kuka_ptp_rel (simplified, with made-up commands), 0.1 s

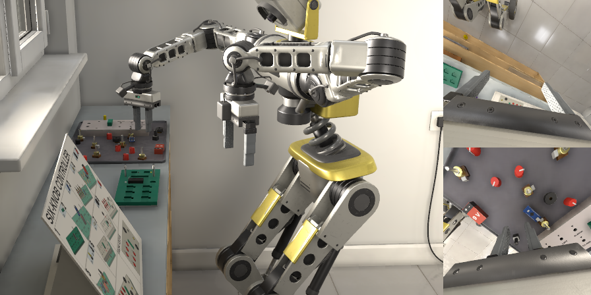R joints 100 86 -113 108 -93 78 -19, 357 -430 59, 0 0 -100, 66 -75 -1, 31. L joints -14 113 26 126 114 -86 43, 321 312 223, 0 0 -100, 0 100 0, 110. Torso joints 317. Base. Camera 830 1588 710, -33 -89 -33, -94 34 1

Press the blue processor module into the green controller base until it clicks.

R: PTP_REL {A1 6.24, A2 -1.25, A3 -6.76, A4 -2.12, A5 1.37, A6 -1.16, A7 -9.36}
L: PTP_REL {A1 -0.05, A2 0.03, A3 0.00, A4 -0.03, A5 -0.01, A6 0.04, A7 -0.02}
